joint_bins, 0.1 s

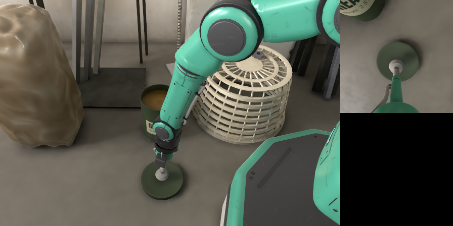R joints -18 86 17 63 2 10 -100, 480 138 40, 8 3 -100, -90 -44 -9, 40. Torso joints 224. Camera 159 427 796, 49 -49 -73, -70 -71 1

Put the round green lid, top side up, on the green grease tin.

127 133 127 124 123 129 133 0 128
